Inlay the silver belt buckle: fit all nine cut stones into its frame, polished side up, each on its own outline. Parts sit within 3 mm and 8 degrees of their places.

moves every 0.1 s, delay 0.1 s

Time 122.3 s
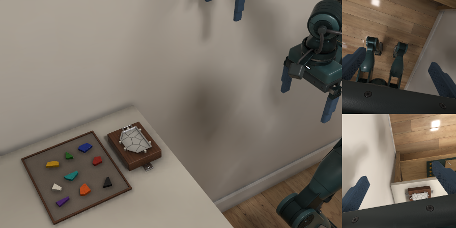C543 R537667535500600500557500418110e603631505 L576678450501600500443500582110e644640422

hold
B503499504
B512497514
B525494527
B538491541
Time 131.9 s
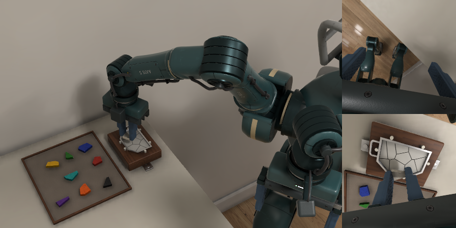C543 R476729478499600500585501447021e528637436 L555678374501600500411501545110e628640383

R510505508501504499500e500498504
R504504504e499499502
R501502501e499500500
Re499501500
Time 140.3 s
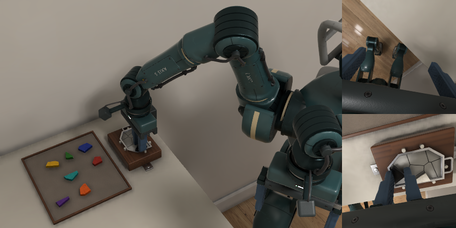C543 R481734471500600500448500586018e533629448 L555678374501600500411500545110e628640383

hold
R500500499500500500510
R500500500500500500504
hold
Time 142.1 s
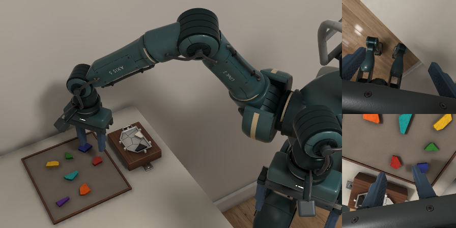C543 R445728465500600500404500528044e509639458 L555678374501600500411500545110e628640383

R448506492500468501500
R458512494500470501500
R470517495500473501500
R484516497500480500500
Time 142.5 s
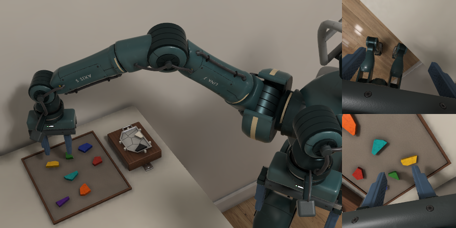C543 R426732462500600500401500484044e496652463 L555678374501600500411500545110e628640383

R494512498499487500500
R499506500499494501500
R500502500500498501500
hold
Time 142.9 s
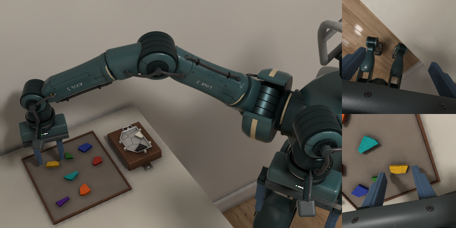C543 R423736462499600500405499468044e494655464 L555678374501600500411500545110e628640383

R500500499
hold
hold
R500505500500500500496
R500509499
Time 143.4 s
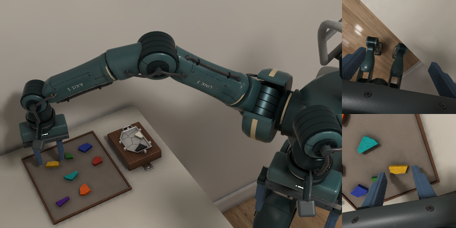C543 R423736462499600500405499468043e494655464 L555678374501600500411500545110e628640383

R500511499
R500509500499499500500
R500506500
R500503500500500500500
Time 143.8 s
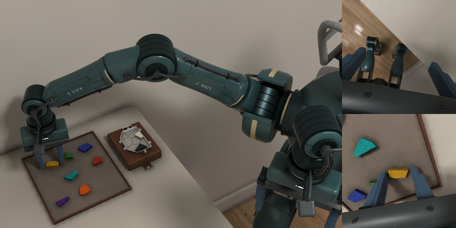C543 R423740461499600500406499467040e493656464 L555678374501600500411500545110e628640383

hold
hold
R500500500500500500489
hold
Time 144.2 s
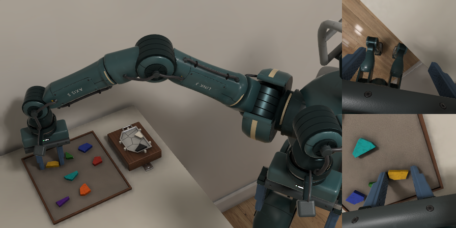C543 R423741461499600500406499467040e493657464 L555678374501600500411501545110e628640383

hold
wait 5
R500500501
hold
hold
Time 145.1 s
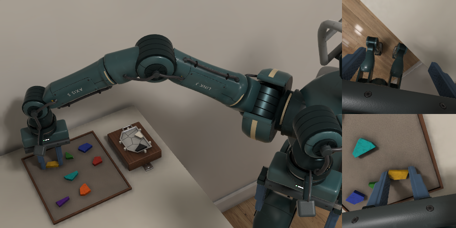C543 R423741461499600500406499467033e493657464 L555678374501600500411500545110e628640383

hold
R500496500500501500500
R501491500500504500500
R505484502500514500500
R511480505500525500500
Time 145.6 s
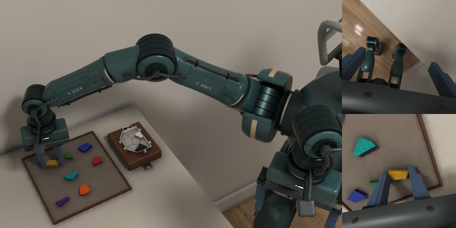C543 R424738462499600500404499472033e494655463 L555678374501600500411501545110e628640383

R522479509500535500500
R532482514500543499500e526471492
R539487517500547499500
R542492519500548499500
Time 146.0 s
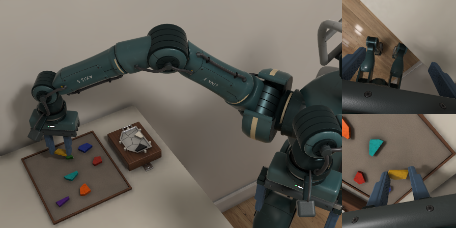C543 R434730466500600499403500525033e504643460 L555678374501600500411501545110e628640382

R543496519500549500500
R542498519500548500500
R543500519500548499500
R543500519500548499500
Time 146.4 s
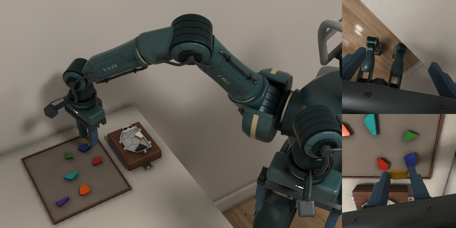C543 R452729474499600499443500582033e516636452 L555678374501600500411501545110e628640382

R542500519501548499500
R540501518501548499500
R535502515500546499500e512502483
R527502512500541499500
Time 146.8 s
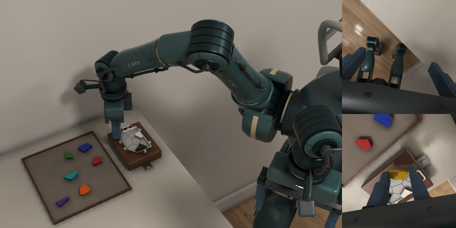C543 R469729481499600500509500600033e523636444 L555678374501600500411501545110e628640383

R518504508500530499500
R509505504500519500500
R503504501500509500500
hold
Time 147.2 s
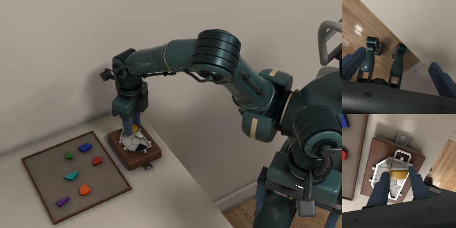C543 R476731484500600499547501588033e523638440 L555678374501600500411501545110e628640383

R500500500
hold
hold
R500502500500501500500
R499503500500503500500
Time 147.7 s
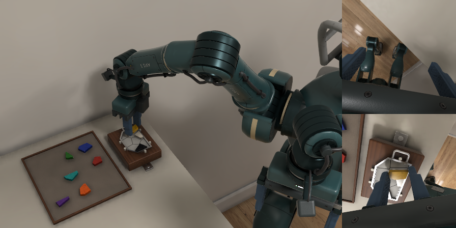C543 R476731484500600499548501588033e523638440 L555678374501600500411500545110e628640383

R499506500
R500507500
R501505500
R500502500
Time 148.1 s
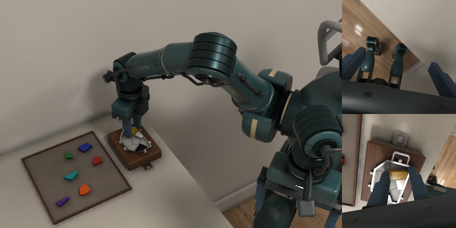C543 R476733484500600499550501587033e522639440 L555678374501600500411501545110e628640383

R501501499
R502501499
hold
R501500500500500500510
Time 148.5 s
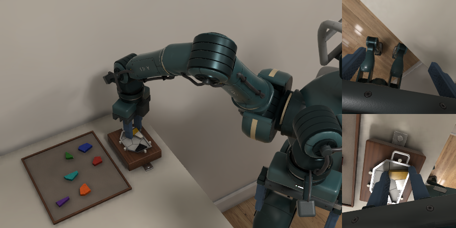C543 R476734484500600499550501587033e522638440 L555678374501600500411500545110e628640383

R500500500500500500504
hold
hold
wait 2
R499495500
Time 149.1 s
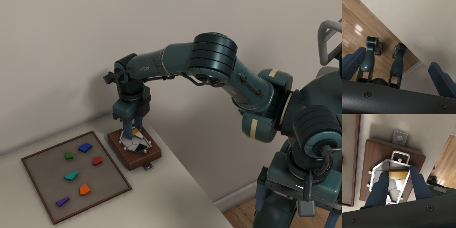C543 R476734484500600499550501587037e522638440 L555678374501600500411500545110e628640383

R497491499
R487488497
R475489495500500500503
R461492492
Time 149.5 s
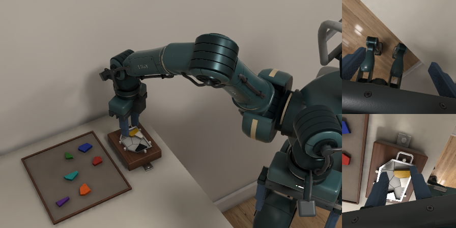C543 R471729483500600500550500587040e521639439 L555678374501600500411500545110e628640383

R452496489500499500500
R449501488
R451505489
R461513492
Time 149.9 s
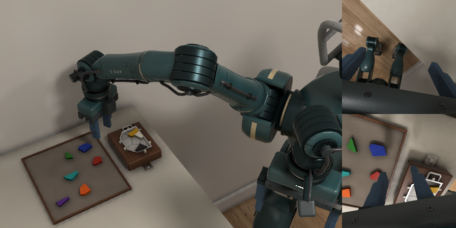C543 R451729478500600500549500587040e510647440 L555678374501600500411500545110e628640383

R473519494e480515508
R487518497
R495513499500499500500
R499506500
